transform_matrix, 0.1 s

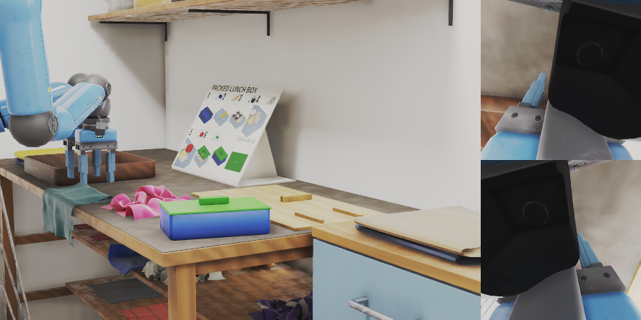R 350 32 49, -1 0 -100, 100 -10 -1, 58. L 363 148 48, 0 1 -100, -100 10 0, 59. Base. Camera -421 -1776 344, 55 83 -13, 83 -55 -1
right matrix: 0.098 0.995 -0.009 0.350 0.995 -0.098 -0.003 0.032 -0.004 -0.009 -1.000 0.049; gripper: 0.058
left matrix: -0.096 -0.995 -0.004 0.363 -0.995 0.096 0.006 0.148 -0.006 0.004 -1.000 0.048; gripper: 0.059
base: 0.000 0.000 0.000

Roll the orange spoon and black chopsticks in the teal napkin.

right matrix: 0.098 0.995 -0.001 0.351 0.995 -0.098 -0.001 0.033 -0.001 -0.001 -1.000 0.036
left matrix: -0.096 -0.995 0.000 0.363 -0.995 0.096 0.005 0.149 -0.005 0.001 -1.000 0.036
